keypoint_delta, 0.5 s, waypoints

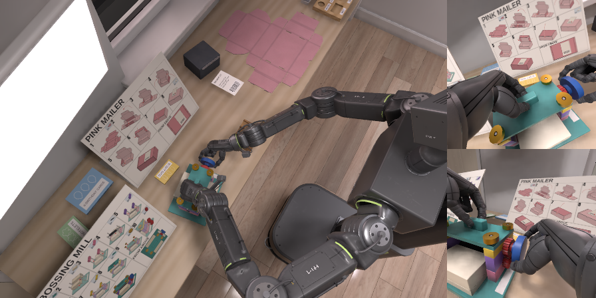R -33 1100 401, -44 71 -55, -89 -29 34, 30, tips 9 11 104, 11 70 104, 6 38 53, -9 36 47, -18 35 42. L -75 1059 302, 12 94 32, 94 0 -35, 10, tips 12 -29 104, 19 -51 105, 5 -51 105, -9 -36 47, -18 -35 43. Base. Camera 1178, 2 92 38, 100 -2 0

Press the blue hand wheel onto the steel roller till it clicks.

R498500491487496503513504493t507539487i507456484m500500500r500500500l501500500 L500500500492500502510500496t506464478i497523488m499516491r500501500l500500500 B499499500
